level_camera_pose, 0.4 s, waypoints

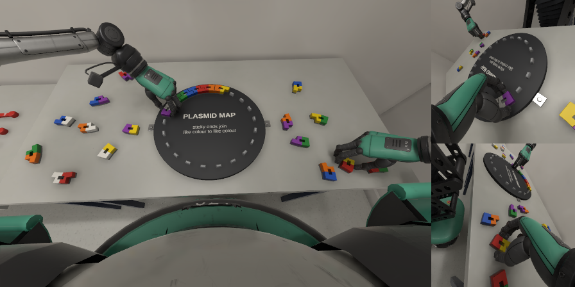R 392 428 149, 0 100 1, -87 -1 49, 35, tips 15 22 125, 23 71 126, 6 72 125, -10 40 66, -22 39 60. L -160 416 333, 0 100 0, -94 -1 33, 26, tips 15 -26 124, 24 -67 125, 7 -67 125, -10 -42 56, -22 -42 51. Base. Head -2 58. Camera 444, 0 90 44, 100 0 0
R598607287500600501413499549035t500500500i500500500m500500500r500500500l500500500 L460604333500600500406499533026t500500500i500500500m500500500r500500500l500500500 B500500500 E500500

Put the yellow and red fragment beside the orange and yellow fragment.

R598607287500600501413500549011t501519496i499489498m500490498r500500498l501501498 L460604333499600500406499533032t500504500i500496500m500496500l501501501
